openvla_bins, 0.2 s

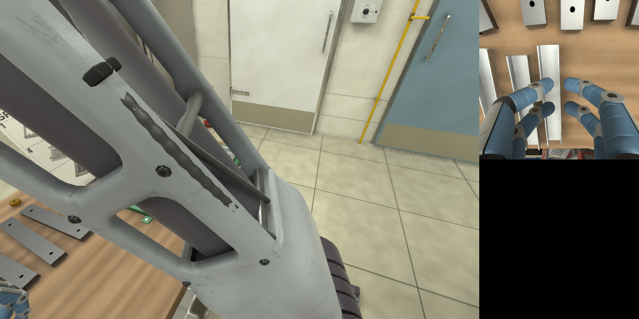R -406 287 368, 0 79 61, 34 -58 74, 12, tips 19 -14 146, 18 14 146, -18 14 147, -18 -14 146. Base. Camera 535, 0 -79 -62

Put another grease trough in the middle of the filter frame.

129 143 138 128 128 128 24 128 128 128 128 128 128 128 128 128 128 128 128 128 128 128
